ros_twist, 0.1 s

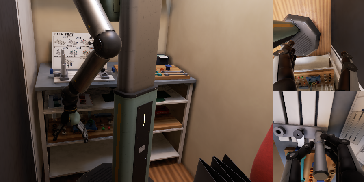R 500 -307 915, -1 -1 -100, 93 -37 0, 26, tips 0 -20 145, 23 14 145, 0 24 147, -23 14 145. L 75 251 671, 0 2 -100, 66 75 2, 126, tips 0 76 145, 23 -74 147, 0 -74 147, -23 -74 147. Base. Camera -772 791 1301, 60 -72 -35, -75 -66 6

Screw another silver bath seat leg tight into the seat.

right_twist: {linear: {x: 0.000, y: 0.000, z: 0.000}, angular: {x: 0.00, y: 0.00, z: 0.00}}
right_gripper: {position: 0.028}
right_thumb: {thumb_x: 0.000, thumb_y: 0.000, thumb_z: 0.000}
right_index: {index_x: 0.000, index_y: 0.012, index_z: -0.001}
right_middle: {middle_x: 0.000, middle_y: 0.000, middle_z: 0.000}
right_ring: {ring_x: 0.000, ring_y: 0.012, ring_z: -0.001}
left_twist: {linear: {x: 0.000, y: 0.000, z: 0.000}, angular: {x: 0.00, y: 0.00, z: 0.00}}
left_gripper: {position: 0.126}
left_thumb: {thumb_x: 0.000, thumb_y: 0.000, thumb_z: 0.000}
left_index: {index_x: 0.000, index_y: 0.000, index_z: 0.000}
left_middle: {middle_x: 0.000, middle_y: 0.000, middle_z: 0.000}
left_ring: {ring_x: 0.000, ring_y: 0.000, ring_z: 0.000}
cmd_vel: {linear: {x: 0.000, y: 0.000}, angular: {z: 0.00}}
